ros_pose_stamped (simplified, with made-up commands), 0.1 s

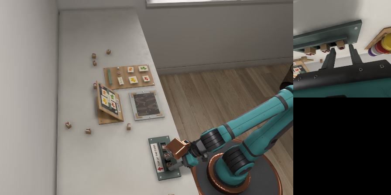R 486 165 866, 69 17 -70, -25 97 -1, 38. Base. Camera 656 699 1907, -4 -66 -75, -100 -4 8
pose: {position: {x: 0.4862, y: 0.1654, z: 0.8664}, orientation: {x: -0.116, y: 0.915, z: 0.044, w: 0.384}}
gripper: {position: 0.0379}
base: {forward: 0.0000, left: 0.0000, turn_left: 0.000}

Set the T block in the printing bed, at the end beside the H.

pose: {position: {x: 0.4883, y: 0.1641, z: 0.8974}, orientation: {x: -0.097, y: 0.916, z: 0.034, w: 0.388}}
base: {forward: 0.0000, left: -0.0002, turn_left: 0.000}
